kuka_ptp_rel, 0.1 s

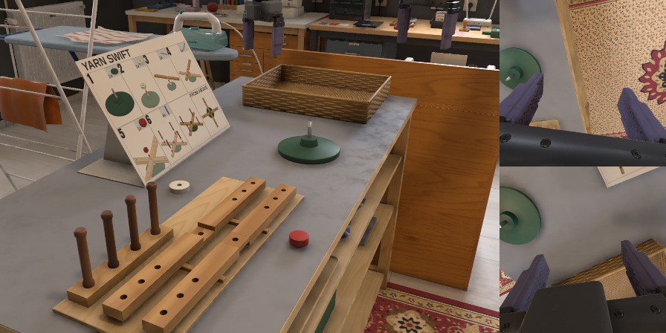R joints 19 1 3 73 -2 -92 -1, 542 -271 235, 0 0 -100, 0 -100 0, 94. L joints 6 -1 -16 100 1 -106 15, 444 132 298, 0 0 -100, 0 100 0, 94. Torso joints 730. Base. Camera 1495 669 503, -63 -65 -42, -72 69 0

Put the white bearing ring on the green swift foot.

R: PTP_REL {A1 -0.11, A2 -0.02, A3 -0.01, A4 0.10, A5 0.00, A6 -0.02, A7 0.01}
L: PTP_REL {A1 -0.10, A2 0.03, A3 0.00, A4 0.09, A5 0.00, A6 -0.02, A7 0.00}
SET_base({forward 7.8, left 22.7, turn_left -3.18})
